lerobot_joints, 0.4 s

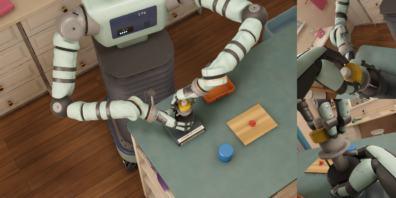R joints 45 35 -49 109 -147 37 -105, 471 64 96, -15 89 -42, 99 17 0, 62, tips 12 3 104, 17 77 105, 3 79 105. L joints 95 55 -76 94 148 -75 -31, 471 59 187, 0 0 -100, 24 97 0, 39, tips 13 -13 104, 18 -65 106, 3 -65 105. Torso joints 242. Camera 1239 -251 1565, -51 12 -85, 34 94 -7
{"right_j1.pos": 45.1, "right_j2.pos": 34.8, "right_j3.pos": -48.6, "right_j4.pos": 108.7, "right_j5.pos": -147.1, "right_j6.pos": 37.2, "right_j7.pos": -105.1, "right_grip.pos": 78, "right_thumb_x.pos": 12.3, "right_thumb_y.pos": 2.8, "right_thumb_z.pos": 104.3, "right_index_x.pos": 17.5, "right_index_y.pos": 76.9, "right_index_z.pos": 105.2, "right_middle_x.pos": 2.9, "right_middle_y.pos": 78.8, "right_middle_z.pos": 105.3, "left_j1.pos": 95.1, "left_j2.pos": 54.9, "left_j3.pos": -75.8, "left_j4.pos": 93.7, "left_j5.pos": 147.7, "left_j6.pos": -74.8, "left_j7.pos": -31.2, "left_grip.pos": 49, "left_thumb_x.pos": 12.9, "left_thumb_y.pos": -12.9, "left_thumb_z.pos": 104.4, "left_index_x.pos": 17.9, "left_index_y.pos": -65.2, "left_index_z.pos": 105.7, "left_middle_x.pos": 3.2, "left_middle_y.pos": -64.8, "left_middle_z.pos": 105.4, "t1.pos": 242.1}

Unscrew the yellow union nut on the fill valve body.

{"right_j1.pos": 45.5, "right_j2.pos": 35.2, "right_j3.pos": -48.8, "right_j4.pos": 108.4, "right_j5.pos": -145.8, "right_j6.pos": 36.6, "right_j7.pos": -105.7, "right_grip.pos": 60, "right_thumb_x.pos": 14.4, "right_thumb_y.pos": 53.7, "right_thumb_z.pos": 88.3, "right_index_x.pos": 16.6, "right_index_y.pos": 41.3, "right_index_z.pos": 99.3, "right_middle_x.pos": 3.2, "right_middle_y.pos": 58.9, "right_middle_z.pos": 103.0, "left_j1.pos": 108.5, "left_j2.pos": 62.7, "left_j3.pos": -92.7, "left_j4.pos": 112.3, "left_j5.pos": 110.8, "left_j6.pos": -46.4, "left_j7.pos": 23.3, "left_grip.pos": 31, "left_thumb_x.pos": 14.1, "left_thumb_y.pos": -29.2, "left_thumb_z.pos": 101.5, "left_index_x.pos": 17.1, "left_index_y.pos": -53.8, "left_index_z.pos": 104.1, "left_middle_x.pos": 3.5, "left_middle_y.pos": -58.5, "left_middle_z.pos": 104.1, "t1.pos": 241.5}
